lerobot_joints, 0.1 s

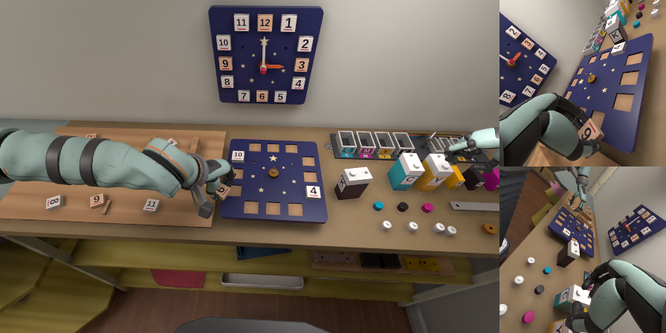R joints 74 98 -80 92 158 -66 -56, 467 -413 153, 0 0 -100, 41 91 0, 13, tips 14 22 91, 15 57 91, 5 37 62. L joints 76 59 -79 129 62 -73 87, 433 84 85, 0 0 -100, -85 53 0, 27, tips 13 -20 104, 18 -59 105, 3 -58 105. Torso joints 225. Base. Head 3 44. Camera 151 3 541, 61 4 -79, 5 -100 -1
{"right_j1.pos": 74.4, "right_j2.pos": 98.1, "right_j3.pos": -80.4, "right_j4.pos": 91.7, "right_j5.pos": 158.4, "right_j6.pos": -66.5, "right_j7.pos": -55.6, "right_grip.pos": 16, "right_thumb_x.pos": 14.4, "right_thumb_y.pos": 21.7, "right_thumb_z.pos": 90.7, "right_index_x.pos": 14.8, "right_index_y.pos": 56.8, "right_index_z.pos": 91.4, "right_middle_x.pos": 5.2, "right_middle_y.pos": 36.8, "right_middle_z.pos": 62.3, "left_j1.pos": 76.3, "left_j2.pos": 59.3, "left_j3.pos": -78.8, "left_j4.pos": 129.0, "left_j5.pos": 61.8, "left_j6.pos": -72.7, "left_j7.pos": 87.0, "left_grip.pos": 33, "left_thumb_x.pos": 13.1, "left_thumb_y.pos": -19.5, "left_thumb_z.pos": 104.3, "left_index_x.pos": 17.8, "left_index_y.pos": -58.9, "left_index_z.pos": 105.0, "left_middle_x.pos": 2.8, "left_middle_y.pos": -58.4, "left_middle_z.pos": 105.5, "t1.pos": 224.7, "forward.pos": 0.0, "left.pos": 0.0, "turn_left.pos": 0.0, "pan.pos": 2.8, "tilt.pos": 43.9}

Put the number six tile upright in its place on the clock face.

{"right_j1.pos": 74.4, "right_j2.pos": 98.1, "right_j3.pos": -80.4, "right_j4.pos": 91.7, "right_j5.pos": 158.4, "right_j6.pos": -66.5, "right_j7.pos": -55.6, "right_grip.pos": 16, "right_thumb_x.pos": 14.6, "right_thumb_y.pos": 21.2, "right_thumb_z.pos": 90.6, "right_index_x.pos": 14.8, "right_index_y.pos": 56.6, "right_index_z.pos": 91.9, "right_middle_x.pos": 5.2, "right_middle_y.pos": 36.8, "right_middle_z.pos": 62.4, "left_j1.pos": 76.9, "left_j2.pos": 58.0, "left_j3.pos": -79.0, "left_j4.pos": 127.2, "left_j5.pos": 62.9, "left_j6.pos": -66.0, "left_j7.pos": 76.0, "left_grip.pos": 15, "left_thumb_x.pos": 13.2, "left_thumb_y.pos": -32.6, "left_thumb_z.pos": 101.3, "left_index_x.pos": 17.6, "left_index_y.pos": -51.7, "left_index_z.pos": 103.2, "left_middle_x.pos": 3.1, "left_middle_y.pos": -51.8, "left_middle_z.pos": 103.5, "t1.pos": 224.7, "forward.pos": 0.0, "left.pos": 0.1, "turn_left.pos": 0.0, "pan.pos": 2.9, "tilt.pos": 43.9}
